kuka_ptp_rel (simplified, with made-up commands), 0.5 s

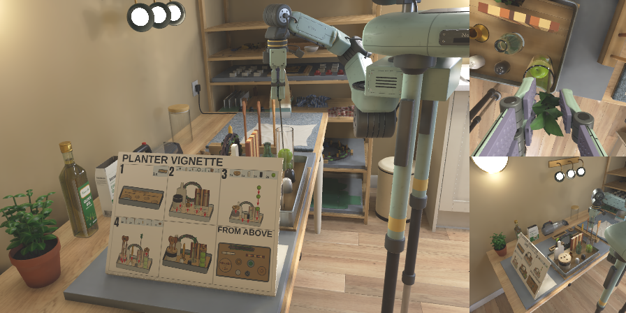R joints 64 111 -50 116 -52 112 -146, 548 8 327, 3 0 -100, 55 -84 2, 25. Torso joints 618. Base. Camera -116 1152 625, 56 -74 -37, -81 -58 -7

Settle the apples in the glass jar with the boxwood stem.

PTP_REL {A1 0.07, A2 -0.47, A3 -0.34, A4 0.67, A5 -0.40, A6 -0.33, A7 0.15}
GRIP(13.5)
